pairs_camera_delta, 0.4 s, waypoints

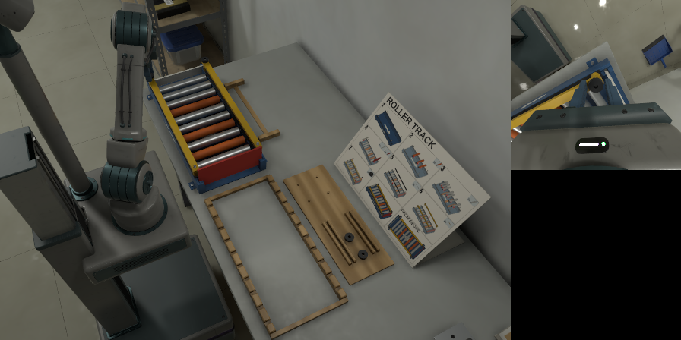R -385 -348 1610, 1 61 79, -2 -79 61, 34. Base. Camera 1967, 0 -61 -79

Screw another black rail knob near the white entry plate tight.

position x=+0 y=+0 z=+0 rotation rx=-0.3 ry=-32.3 rz=-41.9 | base forward=+1 left=+0 turn_left=+0.0
